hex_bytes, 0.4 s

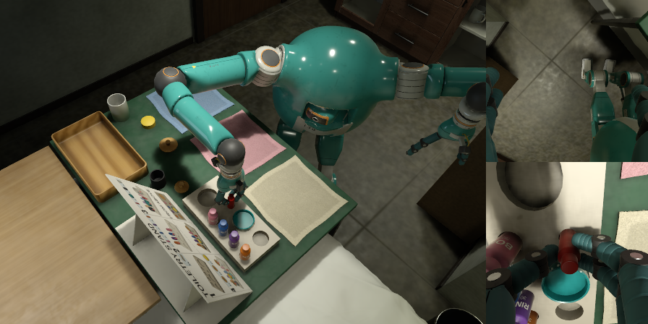R 10 983 565, 1 100 -1, 74 0 67, 12, tips 0 -15 145, 12 13 146, -12 15 146. L 614 835 645, 0 100 0, -99 0 13, 126, tips 0 75 145, 12 -74 147, -12 -74 147. Base. Camera 1057, 4 81 58, 100 -5 0

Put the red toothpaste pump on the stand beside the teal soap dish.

800800847800800800FFF800800800800800800800800800800800800800800800000800800800800800800800800800800800800
